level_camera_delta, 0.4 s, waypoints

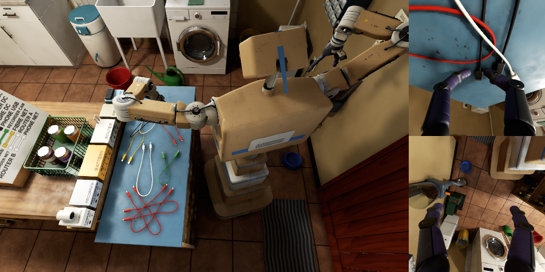R 594 824 850, 0 100 0, -97 0 -24, 126, tips 0 -74 146, 0 74 147. L -265 1060 772, 20 96 21, -71 -1 71, 23, tips 0 21 146, 0 -19 147. Base. Camera 1077, -3 88 48, 100 3 0

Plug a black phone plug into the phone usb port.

R500500500 L498503502499500499477t500490497i500514495 B500500500
